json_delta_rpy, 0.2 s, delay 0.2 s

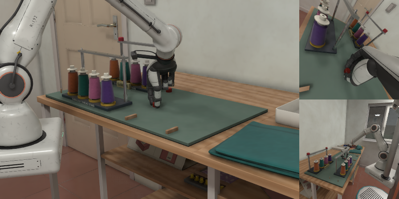R 532 265 33, 0 0 -100, 1 100 0, 18, tips 22 48 176, 34 87 178, 9 87 177, -14 57 90, -30 56 81. Base. Camera 281 -1173 466, 15 95 -28, 99 -17 -3

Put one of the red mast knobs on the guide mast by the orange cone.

{"arm": {"position": {"x": 0.0, "y": 1.9, "z": 20.2}, "rotation": {"roll": -0.1, "pitch": 0.1, "yaw": 0.5}, "grip": 0.02, "ring": {"ring_x": 0.1, "ring_y": 1.0, "ring_z": -2.3}, "little": {"little_x": -0.7, "little_y": 0.8, "little_z": -1.3}}}
